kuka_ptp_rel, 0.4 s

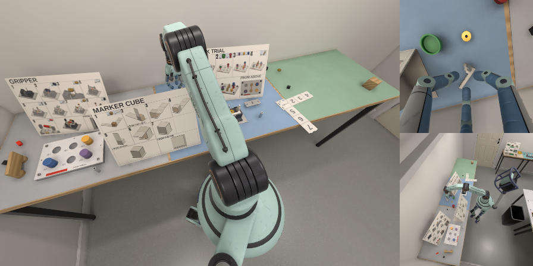R joints 42 53 59 6 63 -40, 468 -442 97, 0 1 -100, 100 -8 0, 32, tips 0 -24 146, 21 12 146, -21 12 146. Torso joints 273. Base. Head -63 57. Camera 5 147 708, 25 -48 -84, -89 -46 0

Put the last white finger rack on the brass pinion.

PTP_REL {A1 0.04, A2 0.94, A3 -0.43, A4 0.05, A5 -0.39, A6 0.25}
GRIP(31.9)
